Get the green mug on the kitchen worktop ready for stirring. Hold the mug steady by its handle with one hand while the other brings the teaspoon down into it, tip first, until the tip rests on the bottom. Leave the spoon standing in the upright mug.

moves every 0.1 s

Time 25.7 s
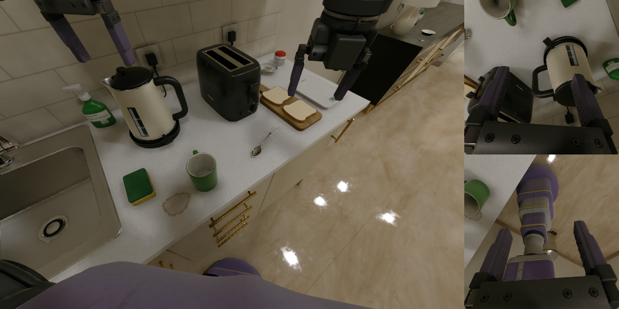C553 R535545312500600500599500485068e570507267 L450534316500600500401500515068e425498267

R501500498 L501499498
R501502498 L501501498
R501506498e500515506 L501507498e504505502
R501513499e501527508 L501513498e505511502
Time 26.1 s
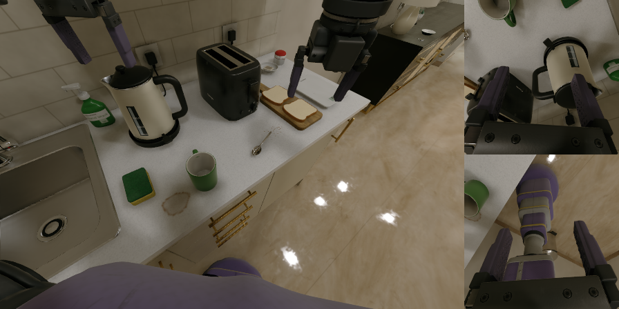C553 R535546311500600500599500485068e570507268 L450534316500600500401500515068e425497267

R501519499e501531508 L501518499e504516502
R501523499e502532507 L501523499e502518503
R501524498e501530506 L501523498e502519503
R500522498e500528505 L500522498e502520503
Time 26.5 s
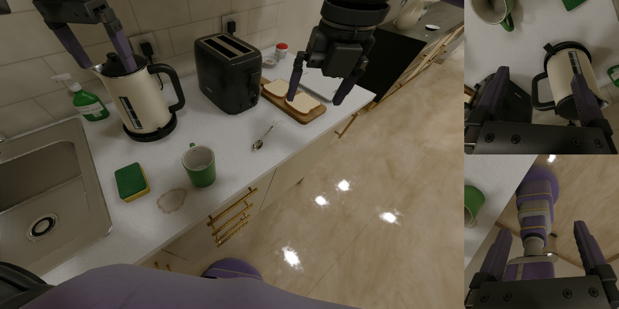C554 R535547310500600500599500485068e571512269 L450535315500600500401500515068e425496265

R500520498e499527505 L501520498e503520503
R501519498e499527505 L501519498e503520504
R501519498e500526505 L501519498e503520504
R501521498e500527505 L501520498e502520504
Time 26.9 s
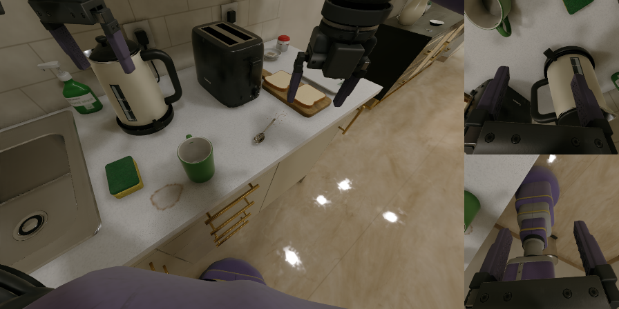C553 R535547309500600500599500485068e572514269 L450535314500600500401500515068e424496264

R501521498e500526505 L501520498e502519504
R501518498e499524505 L500518498e503518504
R500518498e499524505 L500517498e503519503
R500520498e499527505 L501519498e503520504
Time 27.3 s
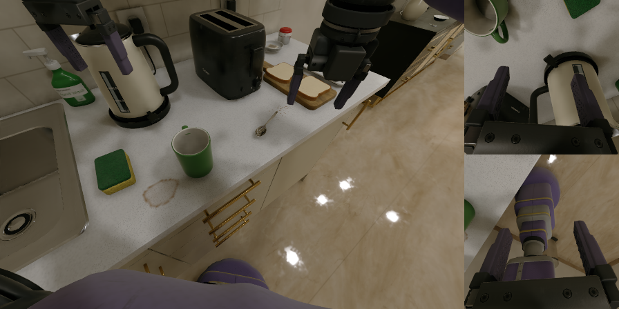C553 R535547308500600500599500485068e572516269 L450535312500600500401500515068e424495262

R501519498e499527506 L501519498e502520504
R501516498e498525506 L501516498e503518503
R500510498e497520505 L500510498e504514503
Re497512504 L500503497
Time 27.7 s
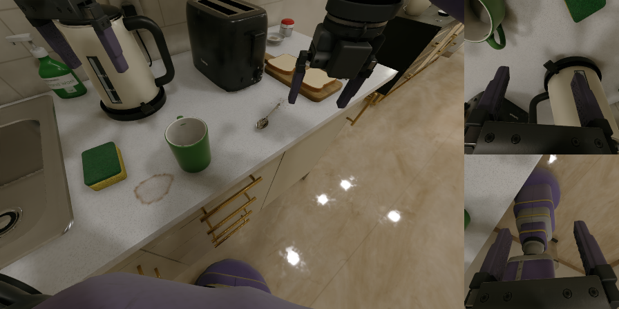C554 R535545306500600500599500485068e572519270 L449533311500600500401500515068e424495261

R501500498
L501500498
hold
hold
R500502501501501500460 L502503498498494497461
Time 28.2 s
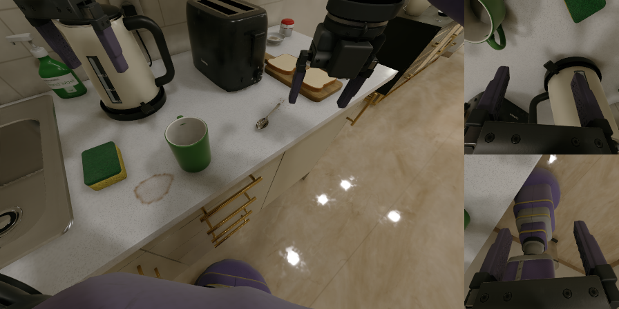C554 R535545306500600500599500485068e572520270 L450533311500600500401500515068e424495261

R498504505502502499500e497499501 L503507498495487494500
R497506508503504499500e495496502 L504511498492480490500
R497507511504505499500e494494502 L506514499490474486500
R496509514505506499500e492494503 L507516499488470484500
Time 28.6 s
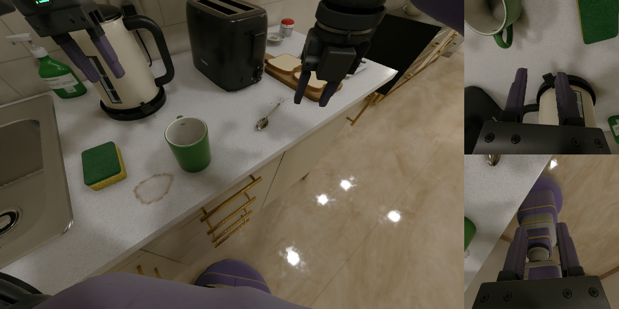C554 R533548310502600504598499480028e570518270 L451538311517598491402515484029e422498263

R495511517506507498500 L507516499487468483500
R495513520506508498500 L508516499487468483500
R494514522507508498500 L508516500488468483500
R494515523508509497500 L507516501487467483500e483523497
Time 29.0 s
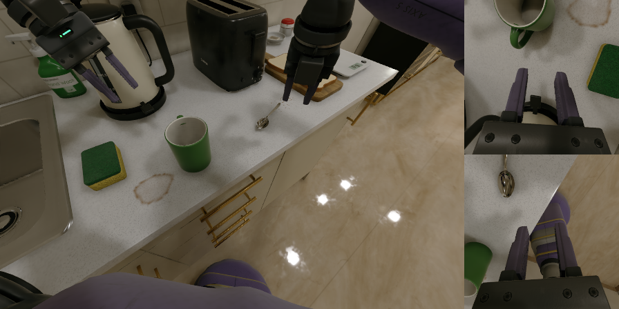C554 R531553320506599512595498468028e566519273 L455545311547587488429530436029e416505262

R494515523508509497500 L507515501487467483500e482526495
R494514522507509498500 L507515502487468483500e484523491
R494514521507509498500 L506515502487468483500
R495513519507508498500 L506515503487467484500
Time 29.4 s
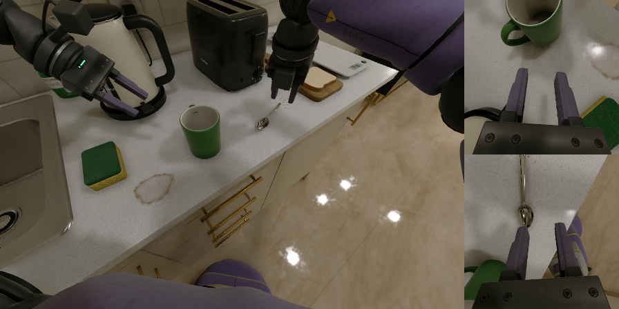C554 R528560330513597521589498455028e558521277 L457553313572570502478526406029e408517257

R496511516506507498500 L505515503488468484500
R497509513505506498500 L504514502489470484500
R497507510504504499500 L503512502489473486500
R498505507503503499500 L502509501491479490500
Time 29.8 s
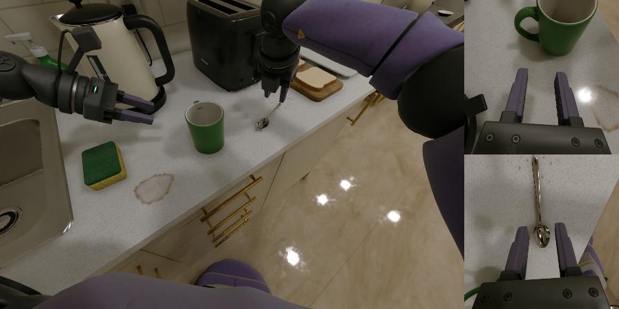C554 R526564338518595527585499447028e552524279 L459560316580554527527507404029e403531249

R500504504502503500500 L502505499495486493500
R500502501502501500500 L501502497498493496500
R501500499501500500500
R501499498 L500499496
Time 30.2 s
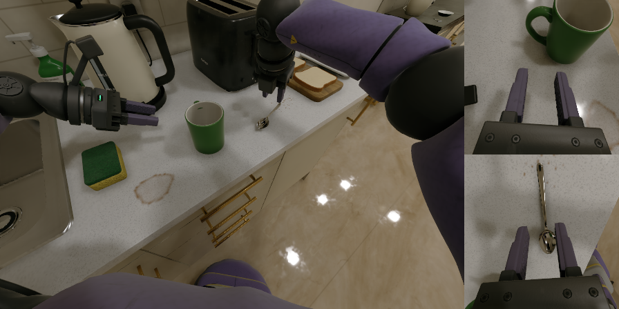C554 R526566339519594529584500445028e550524279 L460561317579550535540500408029e402539247

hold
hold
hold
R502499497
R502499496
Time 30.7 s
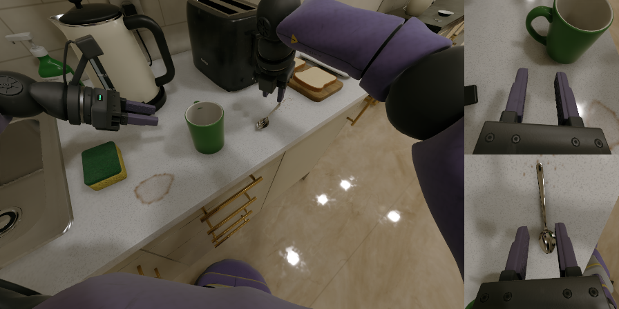C554 R526565339519594529584500445028e550524279 L460561317579550535540500408029e402539247

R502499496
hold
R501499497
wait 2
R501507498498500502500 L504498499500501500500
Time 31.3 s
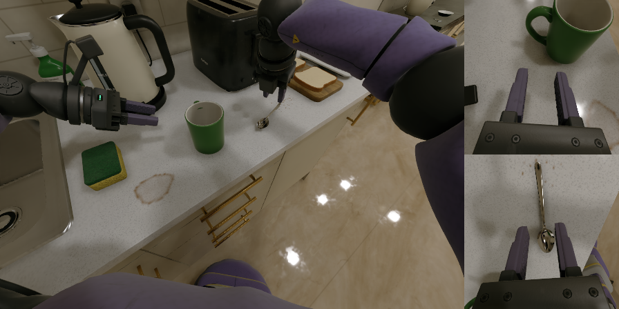C554 R526565339519594529584500445028e551524279 L460561317579550535540500408029e402539247

R502515499495500503500 L507498505
R503522500493500505500 L509499511500499501500
R503526500492500506500 L513499515e512477524
R502522499493499505500 L515499516e512489524
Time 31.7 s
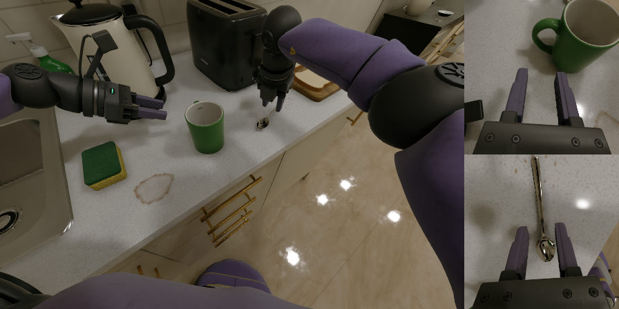C554 R526575340512597519584500445028e547530280 L464561322579551535540500408029e405524255

R501516498496499503500 L514498515e512494523
R501511497498500501500 L511498511e510496518
R502508497 L508498506e507500513
L504498502
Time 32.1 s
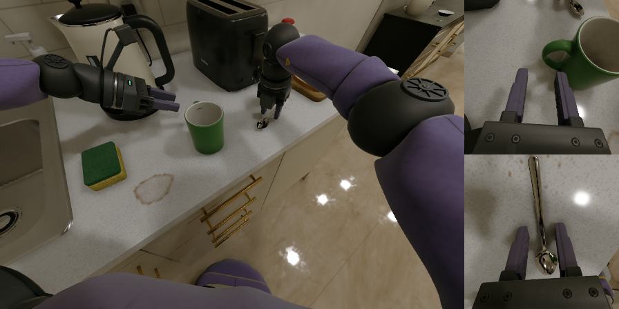C554 R526581340509599514584500445028e544533281 L468561328579550534540500408029e409522261

R501500496
hold
hold
L501499498
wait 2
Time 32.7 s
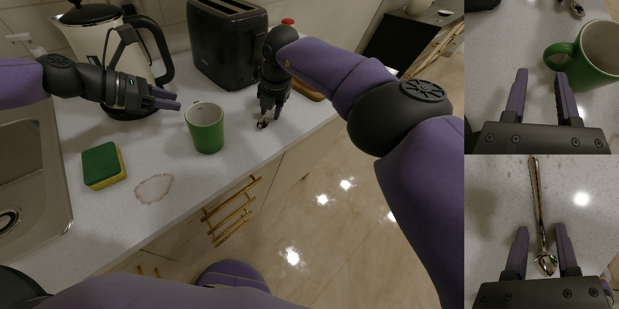C554 R526581340509599514584500445028e545533281 L469561329579550535540500408029e409522262

R501499495
hold
hold
hold
R501500497500500500472
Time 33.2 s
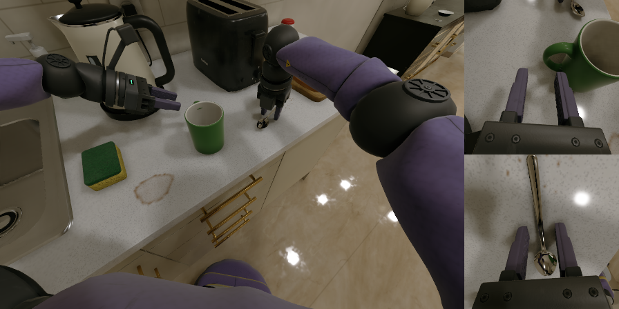C554 R526581340509599514584500445028e545533281 L469561329579550535540500408029e409522262

hold
R501499496
hold
hold
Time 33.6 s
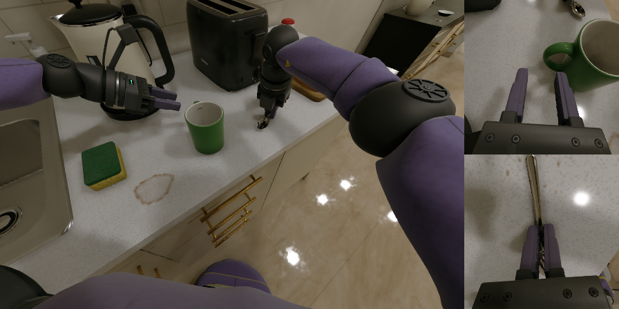C554 R526581340509599514584500445005e545533281 L469561329579550535540500408029e409522262

hold
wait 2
R502493496501503500500
R503487495501509500500
R505490493500520500500
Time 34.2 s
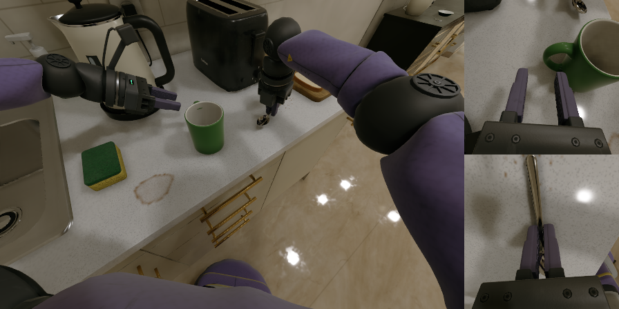C554 R527578339511598514577500437005e546532281 L469561329579550535540500408029e409522262

R507496490499531500500
R508498489500537500500
R508498489500540500500
R508499488500540500500
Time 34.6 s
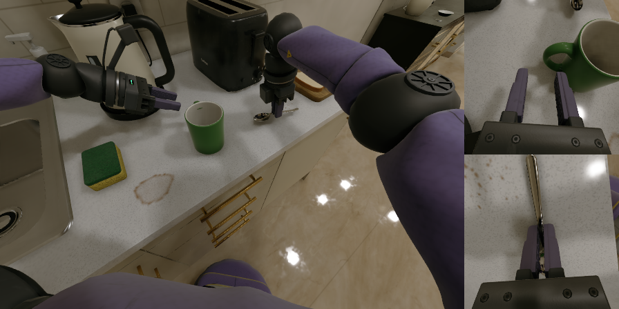C554 R530577336517598505530500405005e544531281 L469561329579550535540500408029e409522262

R508499488500538500500
R507501490500531500500
R505503491500523500500
R503506493500513500500
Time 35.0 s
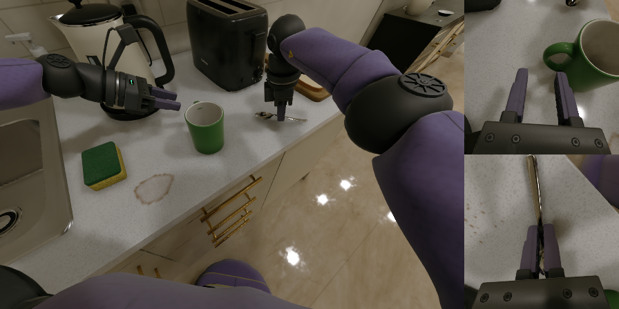C554 R532578333517598497488499401005e543532281 L469561329579550535540500408029e409522262

R502509495501505500500
R501506496
hold
hold
R501499495500500501523 L503500498
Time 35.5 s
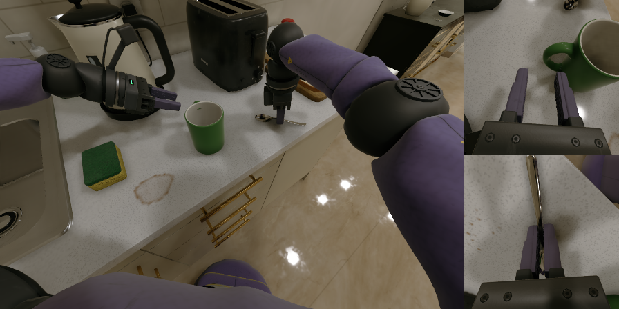C554 R532580333517598498485500401005e544533281 L469561329579550535540500408029e409522262

L505502499
R502499496500500500500 L507504500
R501499497500500500500 L509505501e504505508
R502495496501500504500 L511506501e505507510
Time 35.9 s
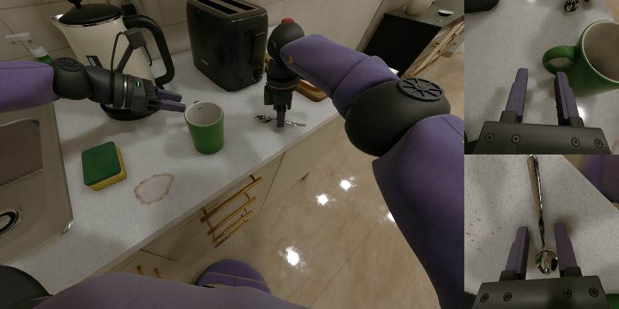C554 R532580333517599497485500401028e543533281 L471563330579550535540500408029e410523264

R503492495502500509500 L511507501e506506511
R505495496503500517500 L512507501
R506499496504500525500 L512507502
R508500495504500529500 L510506502
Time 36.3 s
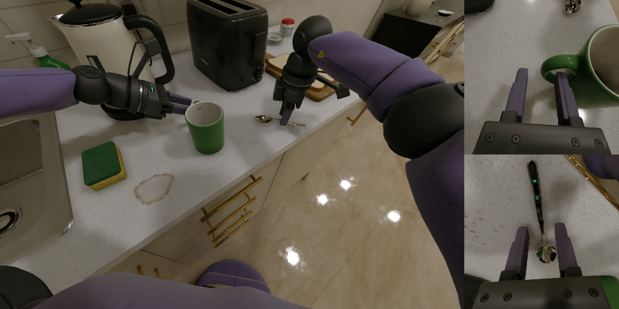C554 R534578333492600502485500401028e557533278 L476567331579550535540500408029e413525268

R508499496504500530500 L508505501
R506499497504500526500 L506503500
R504500497503500520500 L506502500
R503503497502500511500 L505502500
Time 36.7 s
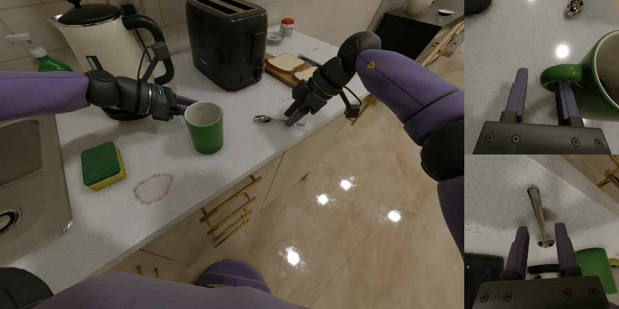C554 R536578332454589507485500401028e569540273 L479569332579550535540500408029e414525270

R502507497501500505500 L504502500
hold
R500501497
hold
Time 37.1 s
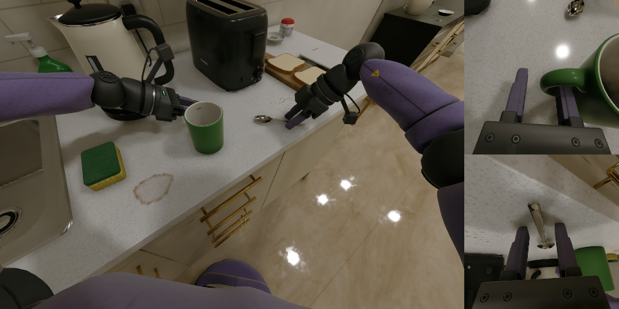C554 R537580332450586507485500401028e570541272 L480570333579550535540500408029e415526271

hold
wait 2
R499499498 L501498498
R499499499 L501498497
L501498497
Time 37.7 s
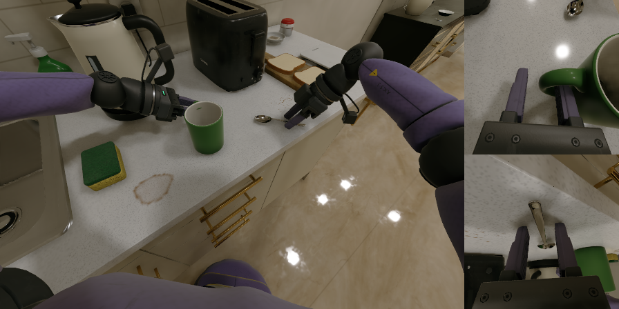C554 R536580333450587507485500401028e569541273 L480570332579550535540500408029e414525271

hold
hold
R500499497500500500472 L501499498500500500471
hold
hold
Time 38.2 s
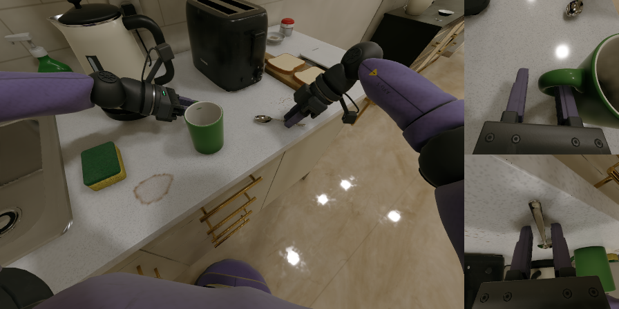C554 R536580333450587507485500401013e569541273 L480570332579550535540500408021e414525271

hold
hold
hold
hold
hold
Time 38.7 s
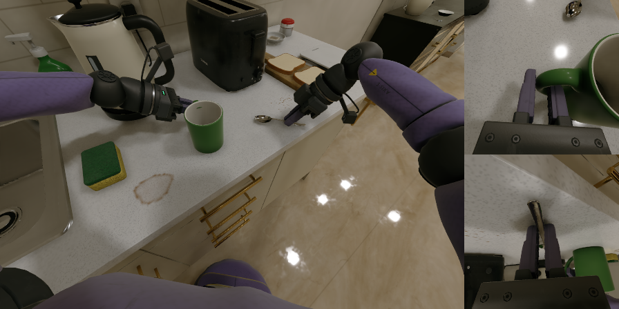C554 R536580333450587507485500401006e569541273 L480569332580550534540499408012e414525271

R502489497
R502477497501499500500
R498464496506495499500
R492454495512490497500
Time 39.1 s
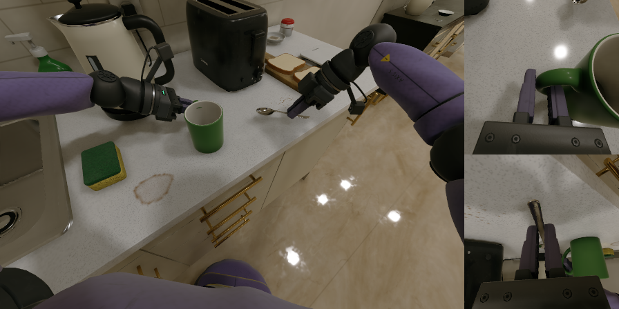C554 R536571332451587509489504401006e571537273 L480569332580550534540499408012e414525271

R484450493520481495500
R477452492527473492500
R473457492530471490500
R472461492531470488500
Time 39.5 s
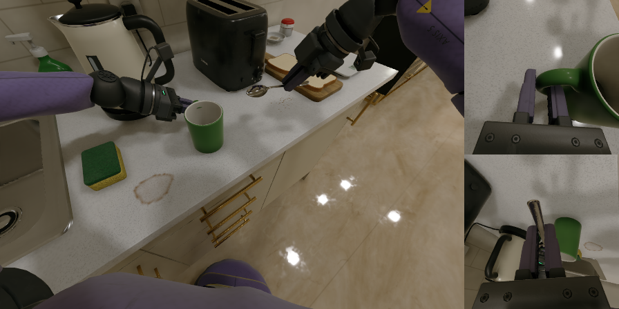C554 R527550330456586525527540412006e573529271 L480569332580550534540499408012e415525271

R473465492530470486500
R473470492529471484500
R473475492529472482500
R473478491528473480500
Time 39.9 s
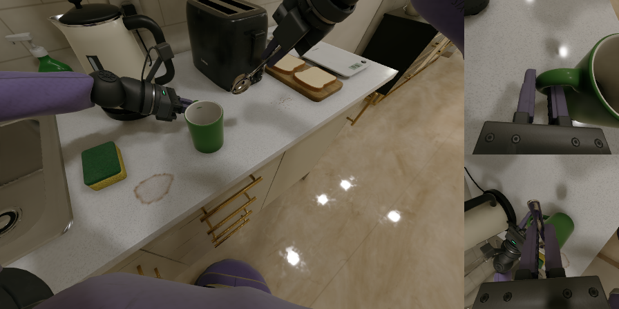C554 R514537327461580545571558459006e571522271 L480569332580550534540499408012e415525271

R474483491527473478500
R474488492527474476500
R474493492526476474500
R472496491525478473500
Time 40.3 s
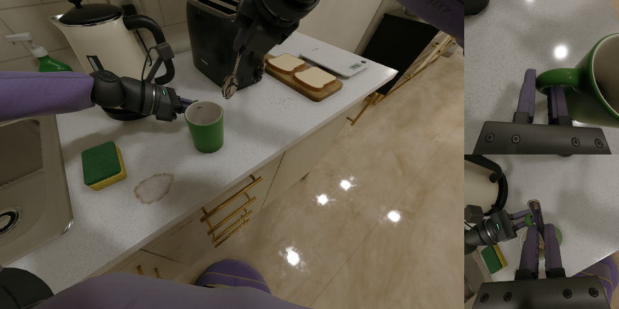C554 R502531324468571563594531513006e565517273 L481569332580550534540499408012e415525271

R467499489520482477500
R463501487514487484500
R469502488508493492500
R479502491
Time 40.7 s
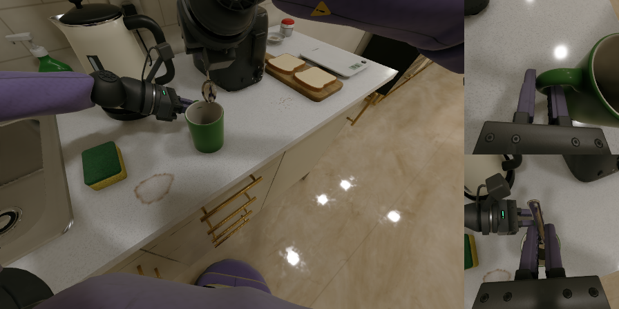C553 R487532319472563573593500536006e555512275 L481569332580550534540499408012e415525271

R490501495500499500500
hold
hold
hold
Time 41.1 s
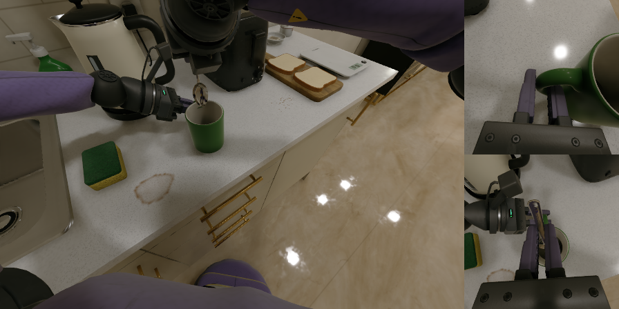C553 R484532318471563572593500537006e552512276 L481569332580550534540499408012e415525271

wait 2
R502499499
hold
R501500499
hold
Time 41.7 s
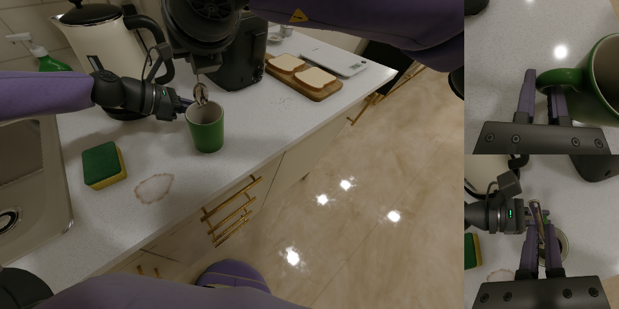C553 R484532319471563572593500537006e552512276 L481569332580550534540499408012e415525271

hold
R501508498
R501517498
R501526498
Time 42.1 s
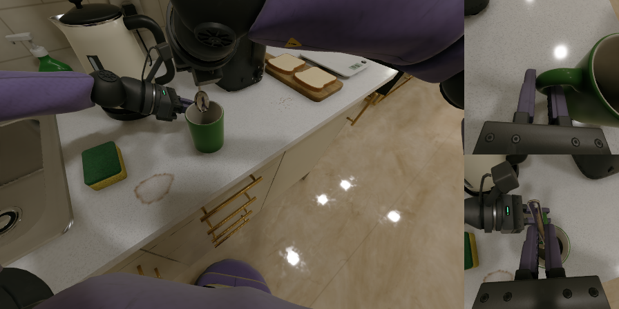C553 R484538319471563573593500537006e553514276 L481569332580550534540499408012e415525271

R501532498
R501534499
R501533498
R501526498
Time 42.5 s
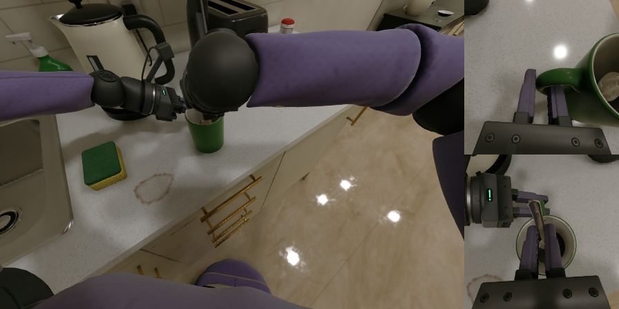C554 R484553318471563573593500537006e554522278 L481569332580550534540499408012e415525271

R501518498
R501509498
hold
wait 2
R501500499
